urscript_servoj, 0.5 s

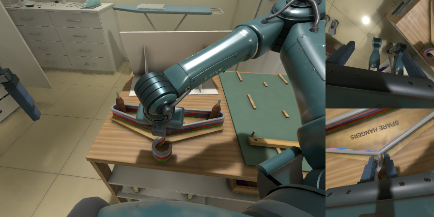R joints 109 36 -110 133 -102 87 129, 369 -154 75, 31 -22 -93, -56 -83 1, 22. L joints 123 44 -96 111 118 -97 67, 380 165 238, 0 0 -100, 0 -100 0, 110. Torso joints 259. Base. Head -24 43. Camera 105 -34 432, 67 -30 -68, -41 -91 0
servoj([1.9023, 0.6346, -1.9259, 2.3128, -1.7729, 1.5266, 2.2585]) # right
rq_move(203) # right
servoj([2.1382, 0.7750, -1.6740, 1.9397, 2.0543, -1.6995, 1.1766]) # left
rq_move(0) # left
set_torso([0.259])
set_base([0.000, 0.000, 0.0000])
set_head([-0.4197, 0.7521])

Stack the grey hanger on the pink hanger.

servoj([1.9454, 0.7775, -1.9022, 2.2341, -1.6888, 1.4332, 1.5955]) # right
rq_move(185) # right
servoj([2.1392, 0.7742, -1.6735, 1.9389, 2.0554, -1.7005, 1.1769]) # left
set_base([0.000, 0.000, -0.0001])
set_head([-0.4177, 0.7517])
